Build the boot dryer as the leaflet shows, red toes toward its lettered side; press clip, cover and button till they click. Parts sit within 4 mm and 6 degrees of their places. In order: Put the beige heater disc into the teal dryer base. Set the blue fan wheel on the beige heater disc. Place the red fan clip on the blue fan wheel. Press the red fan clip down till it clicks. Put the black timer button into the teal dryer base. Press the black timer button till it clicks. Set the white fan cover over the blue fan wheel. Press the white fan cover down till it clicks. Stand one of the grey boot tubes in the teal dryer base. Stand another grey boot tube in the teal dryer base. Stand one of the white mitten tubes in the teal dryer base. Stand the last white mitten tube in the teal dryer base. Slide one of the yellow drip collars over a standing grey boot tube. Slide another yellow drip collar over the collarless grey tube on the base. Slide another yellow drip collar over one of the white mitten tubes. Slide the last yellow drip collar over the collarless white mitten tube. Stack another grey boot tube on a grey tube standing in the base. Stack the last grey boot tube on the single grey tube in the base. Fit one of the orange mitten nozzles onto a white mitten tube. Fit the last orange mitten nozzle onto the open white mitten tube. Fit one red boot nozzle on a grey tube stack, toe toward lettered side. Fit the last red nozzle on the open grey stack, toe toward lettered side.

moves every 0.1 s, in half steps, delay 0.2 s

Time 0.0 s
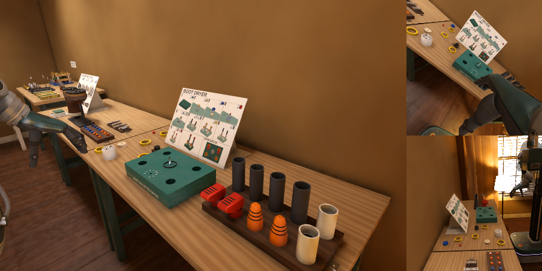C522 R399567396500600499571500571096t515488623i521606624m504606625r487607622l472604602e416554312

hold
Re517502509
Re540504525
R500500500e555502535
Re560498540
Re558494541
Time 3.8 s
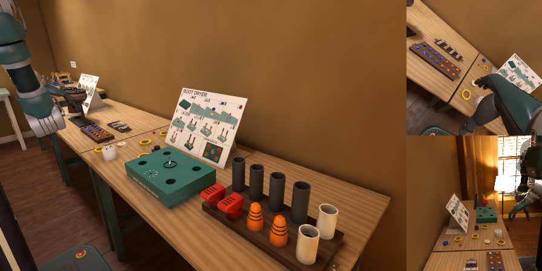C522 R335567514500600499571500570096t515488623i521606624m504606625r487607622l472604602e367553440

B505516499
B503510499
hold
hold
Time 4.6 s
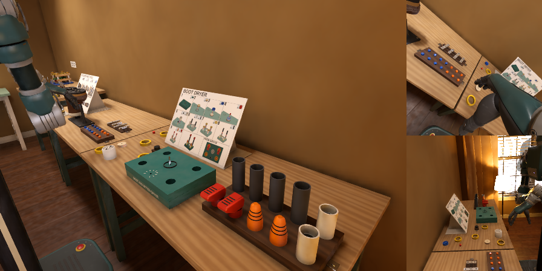C522 R331567520500600499572500570096t515488623i521606624m504606625r487607622l472604602e364553447

E492498
E468492
E435484
E404476
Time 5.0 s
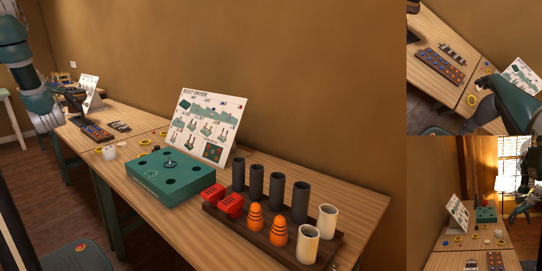C522 R331567521500600499572500570096t515488623i521606624m504606625r487607622l472604602e364553447

E386472
E386472
E405476
E439485
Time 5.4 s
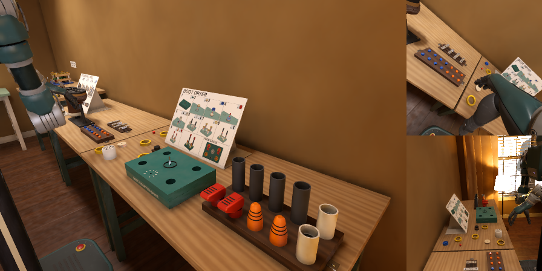C522 R331567521500600499572500570096t515488623i521606624m504606625r487607622l472604602e363553447

hold
hold
hold
hold
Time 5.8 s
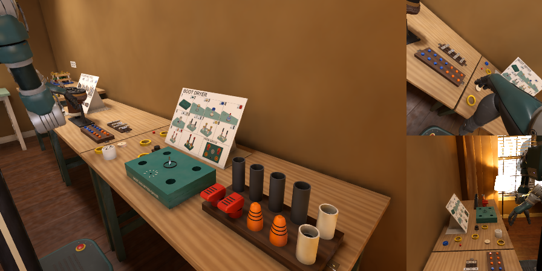C522 R331567521500600499572500570096t515488623i521606624m504606625r487607622l472604602e364553447

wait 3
Rr500499500
Ri501500500m501500500r500482501l500495503
Ri502500500r501452490l503467506
Ri502500500m502500500r502439461l507440489
Rr502458450l507444459
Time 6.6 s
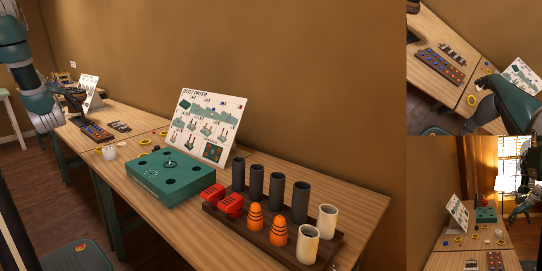C522 R331567521500600499572500570096t515488623i522605624m504606625r488594623l472600605e363553447

Rl502473455
Rr501498482l501496474
hold
Rr500500498l501500498
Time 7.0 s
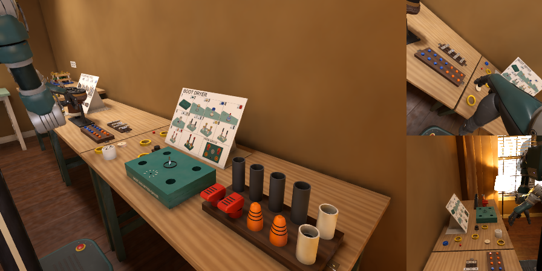C522 R331567521500600499572500570096t515488623i523606624m506606625r490540572l478538566e363553447

R499500502r500500498
R504498508506500500500l500500498
R506496517513500498500l500500498
R511492528518500496500l500500498
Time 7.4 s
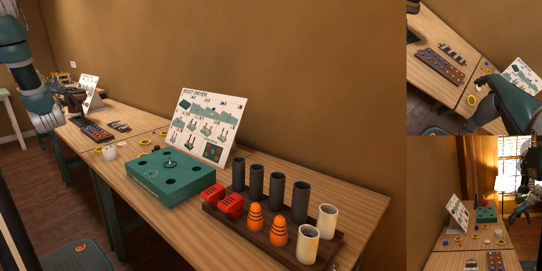C522 R331567521500600499572500570096t515488623i523606624m506606625r490540568l479539562e363553447

R515488540525500496500
R517482547533498497500
R519476554540496495500
R519470558544494495500
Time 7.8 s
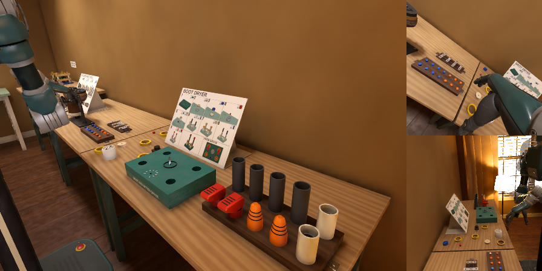C522 R334565529502599516571488569096t515488623i523606624m506606625r490540567l479539560e368553447

R518462562548490496500
R513452562550486497500e556488510
R508444558553480496500e562486512
R504440555553474496500e564484506
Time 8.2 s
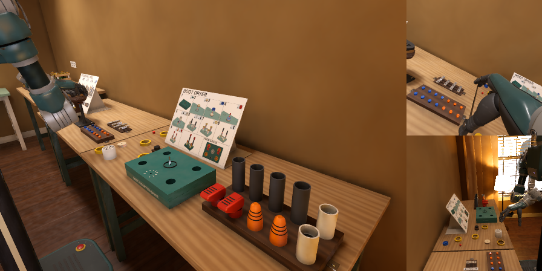C522 R338558541503590543567466565096t515488623i523606624m506606625r490540567l479539560e375552448

R494438547553466496500
R483440536549460494500
R473446522545454493500
R467454509539448491500
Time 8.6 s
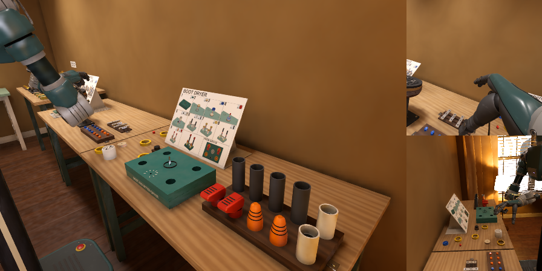C522 R339545555494567574554440559096t515488623i523606624m506606625r490540567l479539560e389548450

R465462496534444489500
R467466486528440487500
R473474475521438484500e578448507
R484488469509436480500e580438508
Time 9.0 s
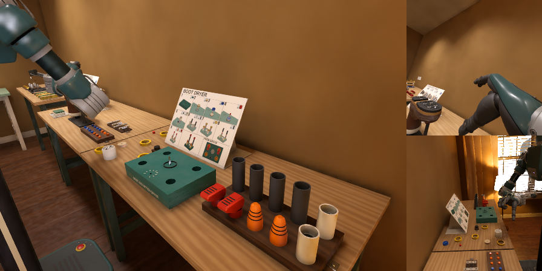C522 R332533558467544584528420553096t515488623i523606624m506606625r490540567l479539560e403542451

R495508462497440473500e577434505
R511530459486446467500e570432502
R529546462477454464500e565430498
R549556465468466459500e557430495
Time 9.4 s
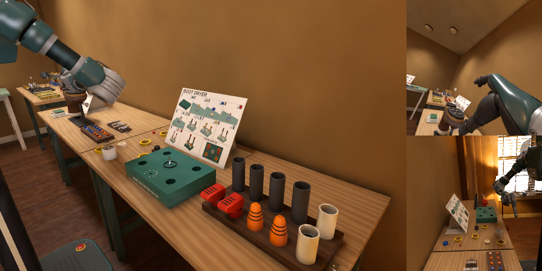C522 R327531551439545565492415551096t515488623i523606624m506606625r490540567l479539560e420529453

R569560470463478455500e553430494
R581554470463486455500e547428494
R596550477461498454500e540436489
R602540482465508455500
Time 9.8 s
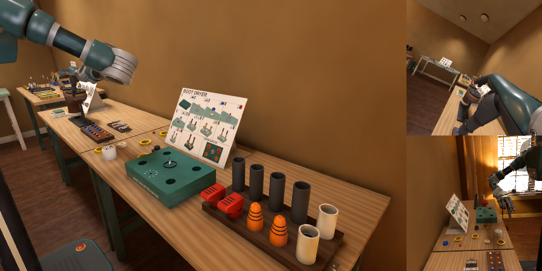C522 R341545541446577533451439562096t515488623i523606624m506606625r490540567l479539560e435511451

R607532486468514459500
R604522489471516462500
R595512490476518466500
R584504492482520472500
